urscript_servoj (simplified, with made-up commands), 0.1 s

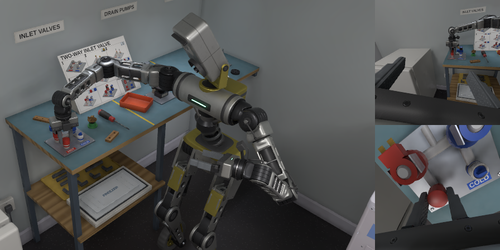R joints 87 68 -94 83 -90 83 124, 460 -440 47, 0 0 -100, -94 34 0, 32. L joints 17 48 19 115 -55 75 -59, 389 229 304, 28 -96 -7, -91 -25 -34, 110. Torso joints 424. Base. Camera 1265 823 1154, -66 -50 -57, -65 76 8
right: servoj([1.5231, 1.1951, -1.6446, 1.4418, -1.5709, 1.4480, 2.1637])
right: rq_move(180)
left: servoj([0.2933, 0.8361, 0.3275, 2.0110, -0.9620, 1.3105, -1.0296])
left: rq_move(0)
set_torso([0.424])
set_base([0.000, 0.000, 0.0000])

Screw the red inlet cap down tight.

right: servoj([1.5622, 1.1914, -1.7001, 1.4335, -1.5456, 1.4324, 2.5228])
right: rq_move(208)
left: servoj([0.2922, 0.8352, 0.3270, 2.0106, -0.9627, 1.3106, -1.0310])
